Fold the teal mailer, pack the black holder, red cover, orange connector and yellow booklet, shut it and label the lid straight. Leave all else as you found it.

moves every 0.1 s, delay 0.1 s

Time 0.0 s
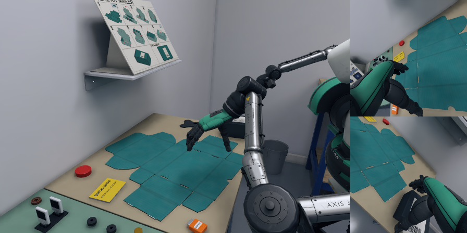C522 R576600505501600500402501519096t515488623i521606624m504606625r487607622l472604602e678522487 L529593421501600501598500481096t515512623i521394624m504394625r487393622l472396602e547587342

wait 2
R500501500e498495502 L500501500e501497497
Re495489504 Le504494495
Re493483507 Le506491494
Re492480508 Le508489493
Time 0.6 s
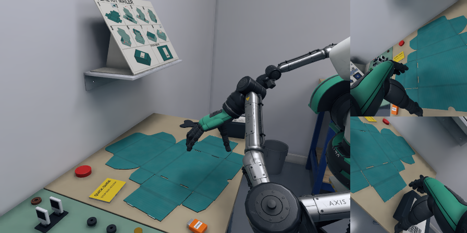C522 R576600505501600500402501519096t515488623i521606624m504606625r487607622l472604602e677520488 L529593421501600501598500481096t515512623i521394624m504394625r487393622l472396602e548586341

R500501500e490477509 Le508487492
Re488475509 Le509487492
R499500500e487475510 Le509486492
Re488477510 Le509486492
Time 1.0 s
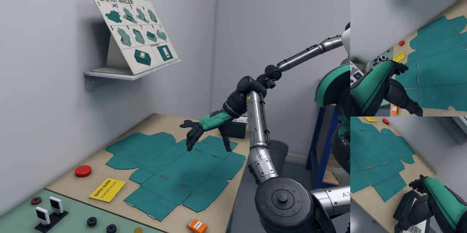C522 R576600505501600500402501519096t515488623i521606624m504606625r487607622l472604602e672509492 L529593421500600501598500481096t515512623i521394624m504394625r487393622l472396602e552579337

Re489480509 Le508486493
Re491485509 Le507488494
R500499500e495490508 L500499500e506490496
Re498494506 Le505492497
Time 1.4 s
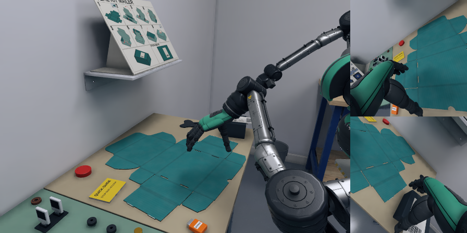C522 R576600504501600500402501519096t515488623i521606624m504606625r487607622l472604602e669504495 L529593421501600501598500481096t515512623i521394624m504394625r487393622l472396602e554575335

R501499500
hold
R500499500
hold
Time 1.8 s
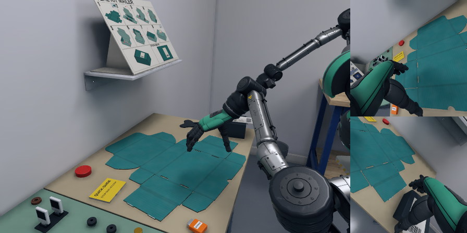C522 R576600505501600500402501519096t515488623i521606624m504606625r487607622l472604602e668502497 L529593421501600501598499481096t515512623i521394624m504394625r487393622l472396602e556573335

hold
hold
B500501498
B501504490
B502510477
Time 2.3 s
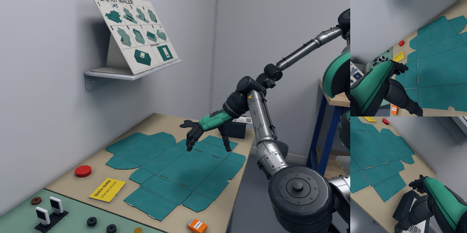C522 R576600505501600500402501519096t515488623i521606624m504606625r487607622l472604602e669502496 L529593421501600501598500481096t515512623i521394624m504394625r487393622l472396602e555573335

B503517462
B505523449
B506528437
B507532429
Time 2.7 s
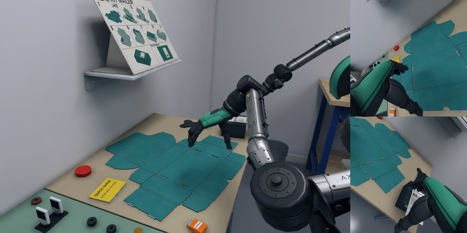C522 R590600504501600500406501533096t515488623i521606624m504606625r487607622l472604602e680502483 L531593428501600501595500467096t515512623i521394624m504394625r487393622l472396602e545573339

B508534423
B509535421
B508534422
B507533427
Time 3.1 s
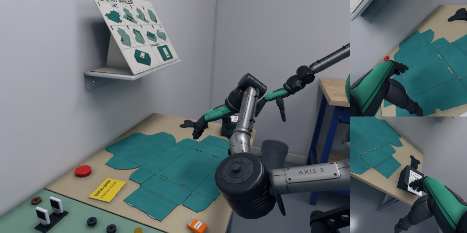C522 R608600500500600499413501550096t515488623i521606624m504606625r487607622l472604602e691502466 L536593437501600500587500450096t515512623i521394624m504394625r487393622l472396602e535573345

B506529434
B505525445
B504519458
B503512472
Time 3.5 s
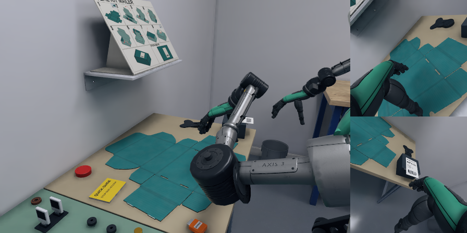C522 R625600493500600500424501565096t515488623i521606624m504606625r487607622l472604602e701502440 L542593444501600500576500435096t515512623i521394624m504394625r487393622l472396602e522573356

B501505487
L501500501
hold
hold
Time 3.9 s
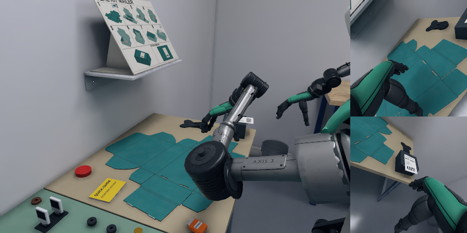C522 R627600493500600499426501567096t515488623i521606624m504606625r487607622l472604602e702502438 L543593446501600500574500433096t515512623i521394624m504394625r487393622l472396602e521573358

hold
hold
R500500500
hold
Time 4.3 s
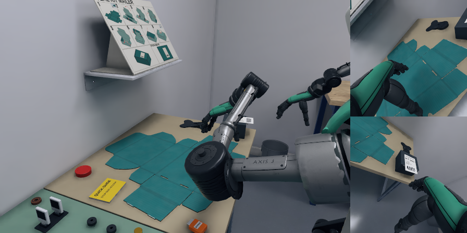C522 R627600492501600499426501567096t515488623i521606624m504606625r487607622l472604602e702502438 L543593445501600500574500433096t515512623i521394624m504394625r487393622l472396602e521573358

hold
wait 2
Rm500499500
Ri498500500m500485500r500492501l500499501
Ri496500500m500453485r500462496l502480507
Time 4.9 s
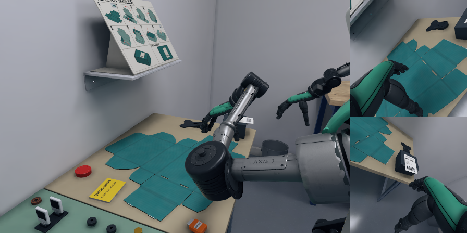C522 R627600493500600499426501567096t515488623i521606624m504606625r487607622l472604602e702502438 L543593445501600500574500433096t515512623i521394624m504394625r487393622l472396602e521573358

Ri495500500m501446465r502438471l505448498
Rm502460454r502448450l507438471
Ri498500500m502484466r503476452l505461452
Rl502488464
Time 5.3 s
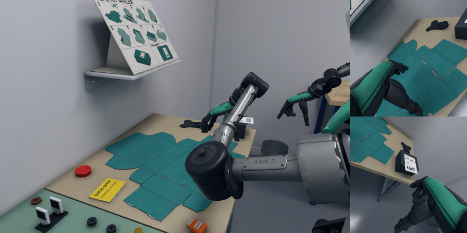C522 R627600493500600499426501567073t515488623i516604624m505548591r489544593l477550598e702502438 L543593445501600500574500433096t515512623i521394624m504394625r487393622l472396602e521573358

Rm501499495l500501484
Rr500500498
R490501501t500505501i500495501l500501497 L492502495
R472502502499499499500t500511502i500489502 L478506486499499499500
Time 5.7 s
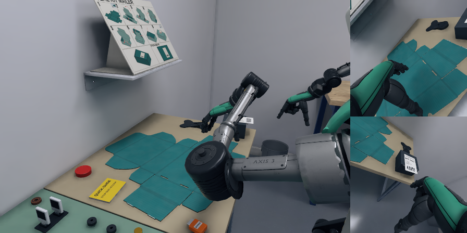C522 R627600493500600499426501567072t515488623i515605624m507544575r490540567l478539561e702503439 L543593445501600500574500433096t515512623i521394624m504394625r487393622l472396602e521573357

R458503503499498498500t500512501i500488501 L466509479498498498500
R452503504499498498500t500511499i500487495 L461510477498497497500
R452504504499497498500t500510494i500489490 L461509477498497498500
R454504503499497498500t500511487i501488483 L463510478498498498500
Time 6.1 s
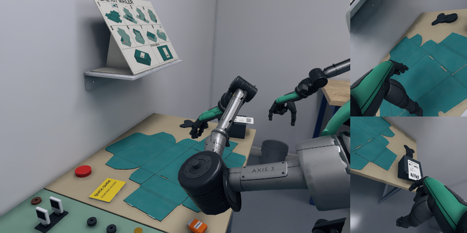C522 R613601494503600498424503565051t515501624i515590625m507544575r490540566l478539560e699512450 L532596438503600499576497435096t515512623i521394624m504394625r487393622l472396602e517575348

R458503503499498499500t501511484i500495491 L466509479498498498500e490498471
R465502504499499500500t500504491i500497493e487601521 L470507482
R470502504499499500500t499501497i499501500e479596512 L474506484499498499500
R468502502500498499500t499506500i500494499m500500498r500500498l501500499e466581508 L474507484499498499500
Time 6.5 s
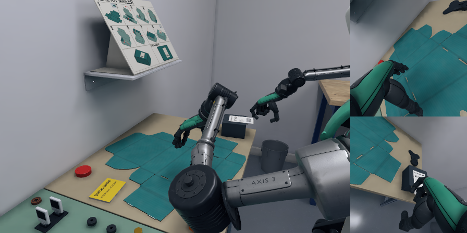C522 R595603496505600496423507563032t516514609i516579609m507544575r490540566l478540560e693553463 L517600429506600496578493437096t515512623i521394624m504394625r487393622l472396602e513575334

R461503502500498498500t500502499i500499500m500500499r500500499l501500500e453564508 L468508481499498498500
R454504502499498498500t500507499i501492497m500500498r500500499l500500499 L463509477498498498500
R451503503499497498500t501514497i502487494m500500497r500500497l500500497 L462510476498497498500
R451504503t501498498i500502499m500500501r500500501l500500501 L462510477498497498500
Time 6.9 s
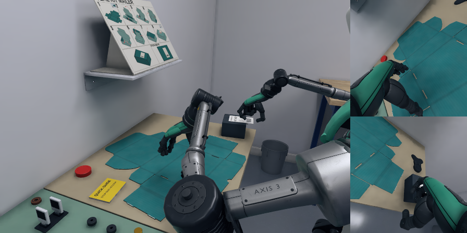C522 R581605497507600494422509562026t515518609i516575608m507544573r490540565l479540559e678572465 L506603423508600495579490439096t515512623i521394624m504394625r487393622l472396602e511574327

R453504504500498499500i499508501l500500501 L462510477498497498500
R454505504499498499500r500500502 L462509477499498498500
R454506505499498499500l500500501 L463511477499498498500
R453508506499498499500 L465516480499498499500
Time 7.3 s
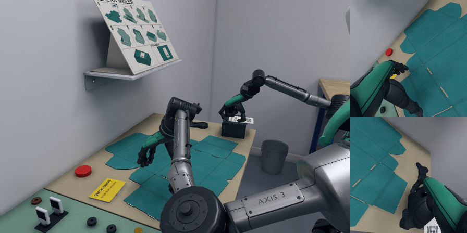C522 R562606498510599493420512559028t516517607i516577607m507544574r490540566l478539559e656578467 L490607413511599492581486443096t515512623i521394624m504394625r487393622l472396602e511573318

R454510507499498499500 L471526486
R458515508499498499500 L480530492499499500500
R468526510 L491520497
R480530510
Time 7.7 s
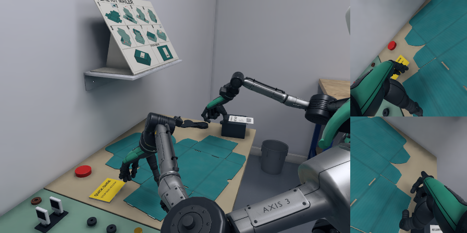C522 R543611500513599491419516556029t516516607i516577607m507544574r490540566l478539560e636578466 L479617407513599491582484444096t515512623i521394624m504394625r487393622l472396602e511574314

R492520507
hold
hold
hold
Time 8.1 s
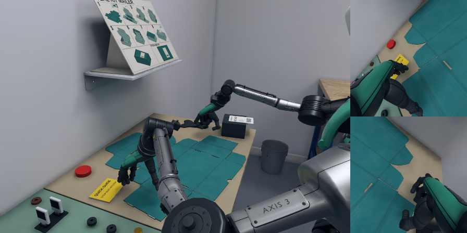C522 R538619502513599491418516555029t516516607i516577607m507544574r490540566l478539560e630578464 L478618407513599491582484445096t515512623i521394624m504394625r487393622l472396602e511574314

R497518503 L500515500e501502498
R494534505 L501528500e503505498
R495539504 L501527499
R497528503 L500513500
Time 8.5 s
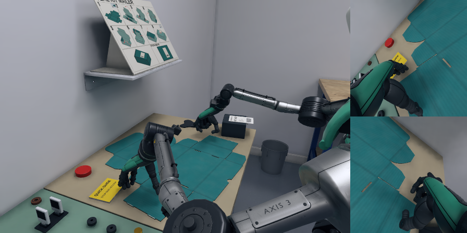C522 R537625503513599491418516555030t516516607i516577607m507544574r490540566l478539560e629580462 L478624407513599491582484445096t515512623i521394624m504394625r487393622l472396602e512575314

R500517501 L501507499
hold
Lm500498501
Ri500500501
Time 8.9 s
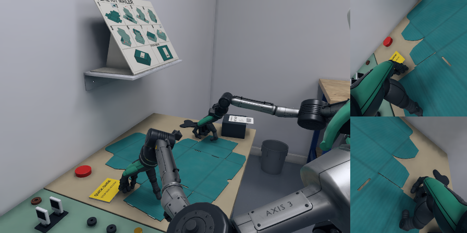C522 R537633504513599491418515555029t516516607i516577607m507544574r490540566l478539560e628581461 L478626407511599492582486445096t515512623i521394624m504394625r487393622l472396602e513576314

hold
R501502499 L502505498
R504503497 L505504496
R507503495500501499500 L507504495499501498500m500498501
R510503493 L507504495
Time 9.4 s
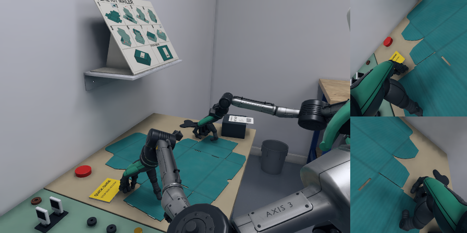C522 R537633504512599492418515555029t516516607i516577607m507544574r490540566l478539560e629582461 L479626407511599492582487444096t515512623i521394624m504392625r487393622l472396602e513576313

R512503492499502499500 L506504495499502498500m501503501
R514503491499502499500 L506503495498503497500m501507501
R516503490499503499500i500501502 L506503494498503497500m501509502
R517503488499503499500 L506503494498503498500m500509502
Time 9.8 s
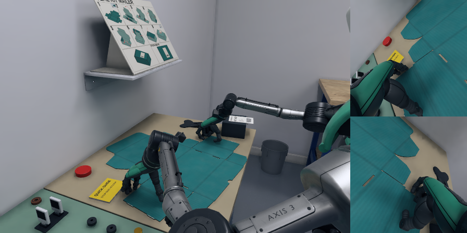C522 R541633501512599492419515557029t516516607i516577607m507544574r490540566l478539560e634584461 L481626405511599492581487442096t515512623i521394624m504388624r487393622l472396602e513576310

R518504487499504499500i499501502 L506504494499503498500m500509502
R518504486499504498500 L506504494499504498500
R518504486499504498500 L506504494499504498500m500508501
R518504486499503498500e520502502 L506504494498504498500
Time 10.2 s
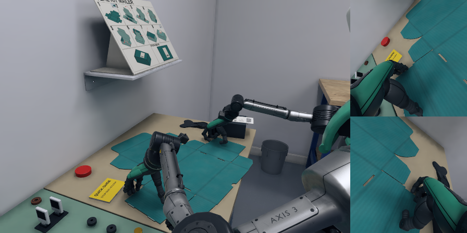C522 R547632496511599491422514561030t516516607i516578607m507544574r490540566l478539560e642587461 L483626403511599492578486439096t515512623i521394624m504392625r487393622l472396602e513575308

R517505487499503499500 L506504494498503498500m500507501
R516505488499503498500 L506504495498503498500m500506502
R514505490499503498500i500499501 L505504496i500501500
R511505492 L504504496499502498500
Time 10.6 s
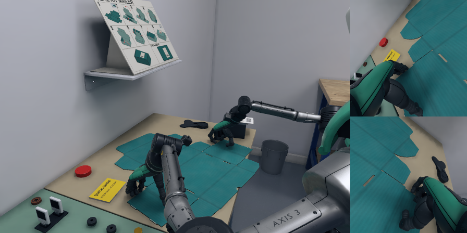C522 R554632490511599491425514565030t516516607i516578608m507544574r490540566l478539560e651588462 L485626401510599491575486435096t515512623i521394624m504394625r487393622l472396602e513575305

R506504495 L503503497
R502502498 L501502499
R500498501 L499498501m501506502
R498493502 L498492502i500499500
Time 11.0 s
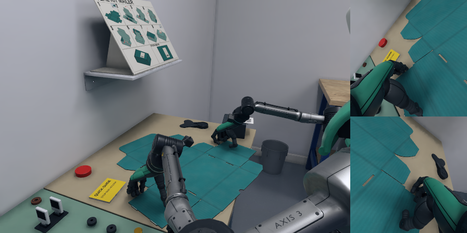C522 R556632489511599490426514566029t516516607i516577607m507544574r490540566l478539560e652588461 L485626401510599491574486434096t515512623i521395624m504394625r487393622l472396602e513574304

R498484502 L499484502
R500475500 L500475501m500498499
R502477499i500500499 L501477499m500495498
R501487499 L501487499
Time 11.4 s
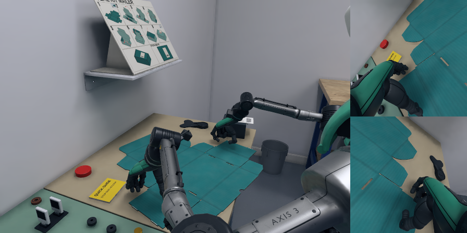C522 R555627490512599490426516566029t516516607i516577608m507544574r490540566l478539560e651586463 L485620401512599490574485434096t515512623i521394624m505399627r487393622l472396602e512573305

Lm499497499
hold
hold
R502497477503500503500 L506499508501511502500t500497501i500503501m500503500r500503500l500502501
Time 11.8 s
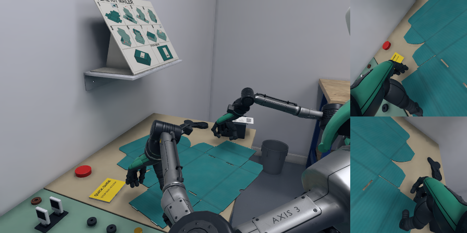C522 R555624489512599490426516566029t516516607i516577608m507544574r490540566l478539560e651585463 L485617401512599490574484434096t515512623i521394624m504394625r487393622l472396602e512572305

R503494454506500506500 L512498515502522503500t500495501i500505501m500506500r500505500l500503502
R505493440507500508500 L516498519503528504500i500505501r500505500
R504492441507500508500 L515498518503528504500t500495500i500506500m500506500r500505500
R504493441507500507500 L515499518503527504500t500495501i500503500m500502500r500505500l500504502
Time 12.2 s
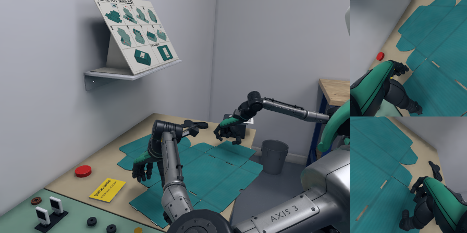C522 R556621472503600497426504567029t516516607i516577608m507544574r490540566l478539560e658589460 L489617407505599490552489415093t515507624i521400625m504400625r488399622l472398604e512573307

R503493441507500507500 L515499519503527503500t500482502i500509501m500505500e498498508
R503494441506500507500 L515499519503527503500t500494501i500503501m500502501
R503493441507499507500 L514497518503527503500t500487501i500508501m500505500
R503494441507499507500 L515498518503527504500t500508498i500497499m500499500
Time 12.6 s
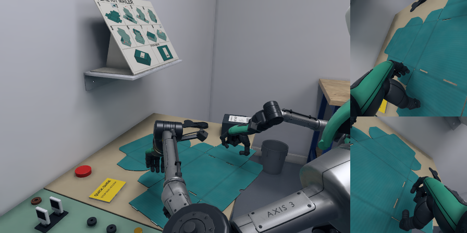C522 R557618452493600506426491567029t516516607i516577608m507544574r490540566l478539560e659594456 L494616414498600493521494402075t515495626i521407626m504404625r488403622l472402606e511572310

R504495442507500508500e489517483 L515498518503528504500t500508499m500499500
R506503444509500510500e493516481 L514499518503528504500
R507513450512500513500e502516480 L514498519503527503500
R508531466514500516500e516511484 L515498519503527503500
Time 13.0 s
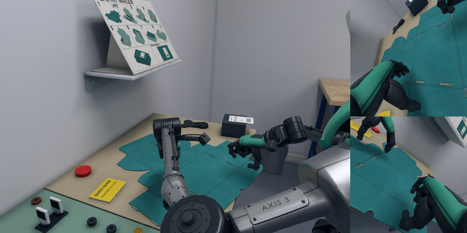C522 R558616429481597517428475565029t516516607i516577608m507544574r490540566l478539560e655600449 L500615421491600500482498402083t515502625i521404625m504404625r488403622l472402606e511573316

R507546484515500517500e524505489 L515499518503527504500
R505544496513499513500e520501494 L515502519503528504500
R502531500508499509500e510500496 L515508519502526503500
R500515501 L512525516501518502500
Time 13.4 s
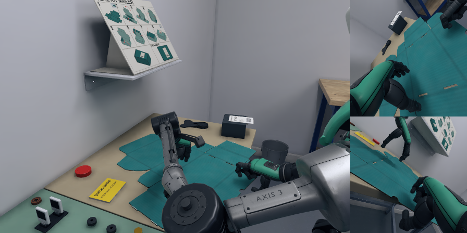C522 R560632420460585536437447556029t516516607i516577608m507544574r490540566l478539560e663604443 L507616430487599509443500418084t515503625i521404625m504404626r488403622l472402606e512575327

R499506501501500501500 L509540511501508501500
L505538504
R500499500 L502523501
L499513499
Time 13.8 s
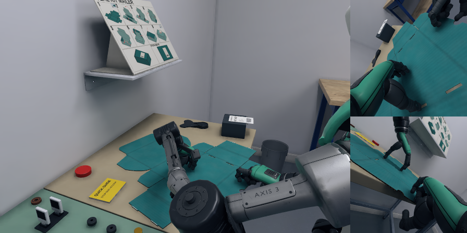C522 R560634420458583537438444555029t516516607i516577608m507544574r490540566l478539560e663604443 L510627435488598513433501425084t515503625i521403625m504404626r488403622l472402606e514579331

R500500501500500500500
L498513499
R498501502 Lt501499500
L498513498498500501500i502499501
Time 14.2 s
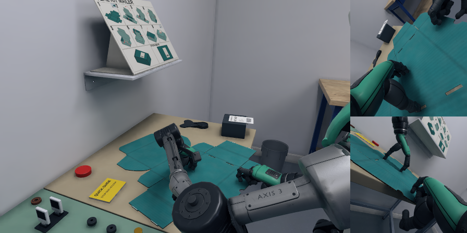C522 R561634420458583537438444555029t516516607i516577608m507544574r490540566l478539560e663604443 L510627435488598513434502425085t514504624i520404625m504404626r488403622l472402606e515579331

Lt502498500
L498513499
R497500503
hold
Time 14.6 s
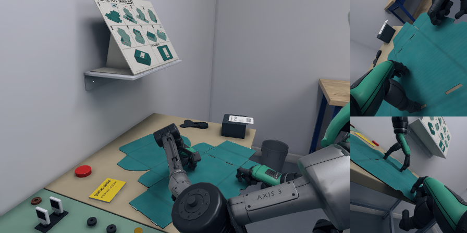C522 R561634420458583537438444555029t516516607i516577608m507544574r490540566l478539560e663604443 L510627434488598514433502425084t515503624i520404626m504404626r488403622l472402606e515580331

hold
hold
R490500510
R481497517499500499500
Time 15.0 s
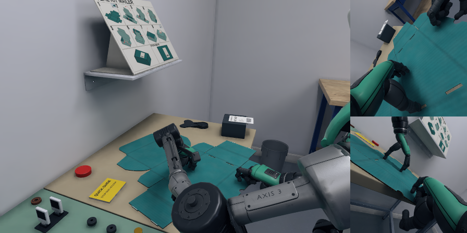C522 R560634420458583537438444555029t516516607i516577608m507544574r490540566l478539560e663604443 L510627435488598514433502425085t515503624i521404626m504404626r488403622l472402606e515580331

R481488517496501496500 Li502500499
R486479512493500493500
R489477510493500493500
R488480510495500494500
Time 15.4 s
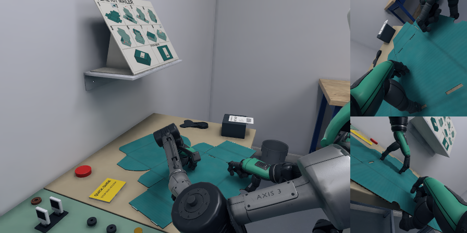C522 R554630425463586533436450558030t516516607i516577608m507544574r490540566l478539560e659603445 L510627435488598513433502425085t515504624i521404625m504404626r488403622l472402606e515579331

R488481510t499502499e486496508 Lt501497501
R488480510499500499500 Li502500501
R487480511499500500500
R486482512499500499500t500503499
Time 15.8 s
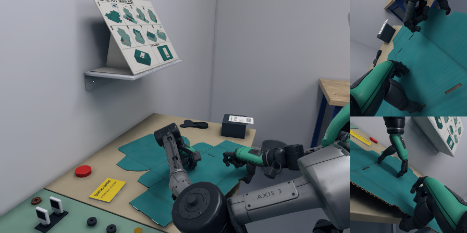C522 R550622429467590530433456560031t516515608i516577608m507544574r490540566l478539560e653601448 L510627435487598513434501425085t515503624i520403625m504404626r488403622l472402606e514580331

R484485514498500498500 Li503500501
R483489515497500497500t501503498
R481492516497500497500
R481494517497500497500t500503498
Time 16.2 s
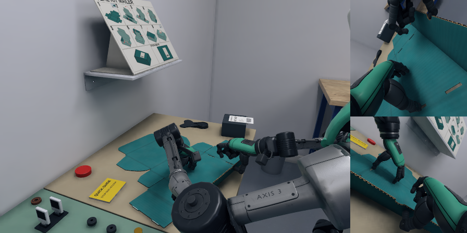C522 R545617434470592527431460561030t516516607i516577608m507544574r490540566l478539560e648600449 L510627435487598513434502425084t515503625i520403626m504404626r488403622l472402606e514580331

R480498518496501496500t500503498
R481503518494501494500 Lt501498500i504501500
R481507518493500493500e483494504
R482510517493500492500e484493504
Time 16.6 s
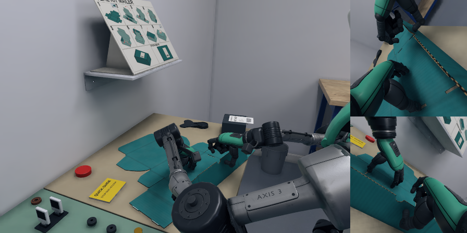C522 R539617439475594522430467563028t516518606i516577608m507544574r490540566l478539560e643599450 L510627435487598513434502425084t515503625i520403626m504404626r488403622l472402606e515580331

R485511515494500493500
R488511512495500494500t499500499 Lt500498500
R490510510496500496500t499499500
R491509509497501497500 Li504502500
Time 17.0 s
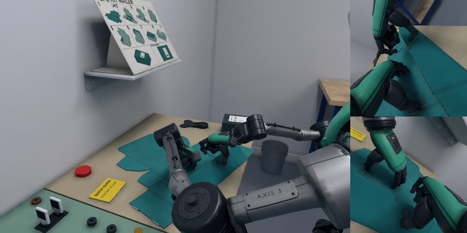C522 R534620443485598514427479565027t516518606i516577608m507544574r490540566l478539560e638597451 L510627435487598513434502425085t516503624i521403625m504404626r488403622l472402606e515579331

R492511509497501497500
R492514509498500497500t500501499
R492516510499500498500 Lt501498501
R492517510t501501499 Li504503501
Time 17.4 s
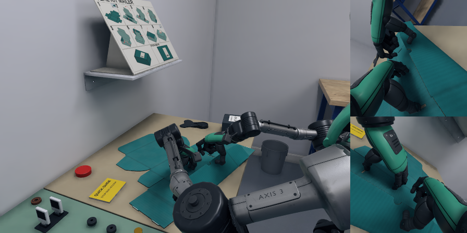C522 R532622444489599509426485566030t515516607i516577608m507544574r490540566l478539560e635597450 L510627435487598514434502425085t514503624i521403625m504404626r488403622l472402606e515580331

R493517509
R494519509
R494519509t502501499 Lt503498501i504504502
Lt504498501
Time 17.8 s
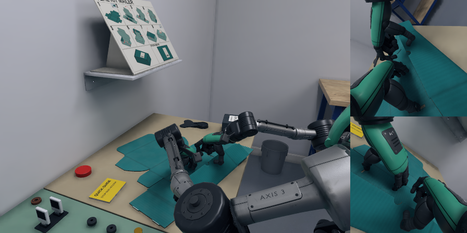C522 R531622445489599509425486565030t514516607i516577608m507544574r490540566l478539560e634596450 L510627434487598514434502425085t513503624i521402625m504404626r488403622l472402606e515580331

Rt503501500 Lt505498501
Lt504498501i503502501l500499500
Rt504501500 Lt503492501i501505501m500502500l500501500
Lt503483501i500509501m500505500
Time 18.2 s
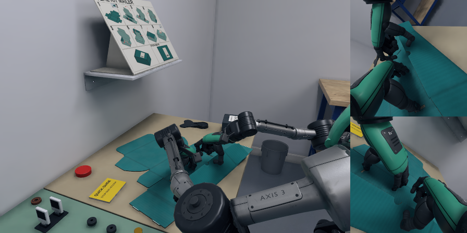C522 R531622445490599508425487565029t514516606i516577608m507544574r490540566l478539560e634596450 L510627434487598514434502425084t512503625i520403626m504404626r488403622l472401605e515580331

Rt504501500 Lt503473500i501514501m500507499
R495506507 Lt503478500m500505500r500505500l500501500
R495485507t504500500 Lt503486501i502510501m500501500r500506500l500501501
R495466510501498501500 Lt502494500i502507501m500497500
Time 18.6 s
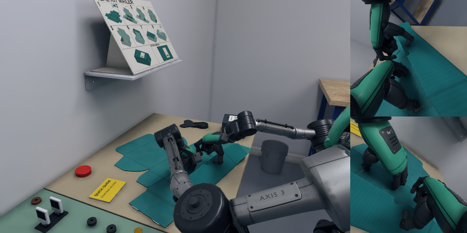C522 R530620446490599509426487565029t517516607i516577608m507544574r490540566l478539560e633596451 L510627434487598514434502425076t513498625i519403625m504410625r488407622l473408608e515580331

R498457516501491501500e501483518 Lt502498500i502504501m500496500
R502468526500483502500
R504487537500475502500t498500500 Lt501499500i501503501m500498500
R505501545500470502500t497499500 Lt501500500m500498500
